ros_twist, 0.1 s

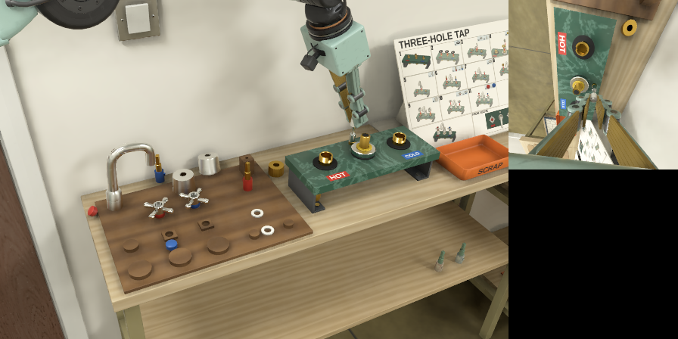R 1237 263 153, 39 2 -92, -4 100 0, 17. Camera 588 -576 720, 35 74 -57, 91 -42 1

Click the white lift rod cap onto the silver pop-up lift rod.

twist: {linear: {x: 0.002, y: 0.000, z: -0.011}, angular: {x: 0.00, y: 0.00, z: 0.00}}
gripper: {position: 0.008}
